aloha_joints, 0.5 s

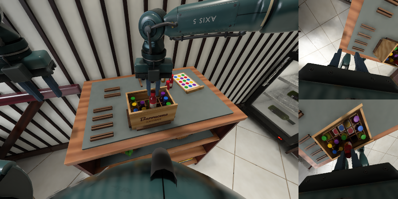R joints 118 9 -108 90 -61 79 -111, 424 20 192, -1 -1 -100, 8 -100 1, 18. L joints 126 78 -103 122 -71 105 -109, 336 335 233, 0 0 -100, 42 -91 0, 40. Torso joints 386. Base. Head 5 45. Camera 110 7 466, 70 6 -71, 9 -100 0
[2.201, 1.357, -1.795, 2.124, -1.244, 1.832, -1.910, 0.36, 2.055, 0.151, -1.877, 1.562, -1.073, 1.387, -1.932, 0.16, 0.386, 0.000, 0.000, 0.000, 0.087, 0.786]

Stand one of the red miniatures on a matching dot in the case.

[2.202, 1.356, -1.794, 2.123, -1.243, 1.833, -1.909, 0.36, 1.965, 0.135, -1.963, 1.606, -1.163, 1.258, -1.894, 0.00, 0.385, 0.000, 0.000, 0.000, 0.085, 0.786]
